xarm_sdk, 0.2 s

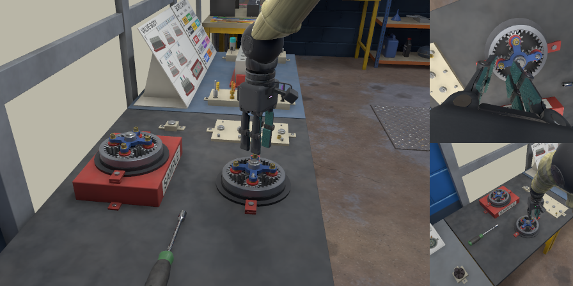R 650 -294 92, 0 0 -100, 32 95 0, 32. Base. Camera 456 475 509, 32 -82 -47, -93 -36 0
arm.set_servo_cartesian([650.1, -294.1, 91.9, -180.0, 0.2, 161.6])
arm.set_gripper_position(243)
base.move(0.0, 0.0, 0.0)

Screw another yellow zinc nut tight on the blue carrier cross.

arm.set_servo_cartesian([651.5, -293.6, 92.7, -180.0, 0.2, 171.1])
arm.set_gripper_position(114)
base.move(0.1, 0.0, 0.0)
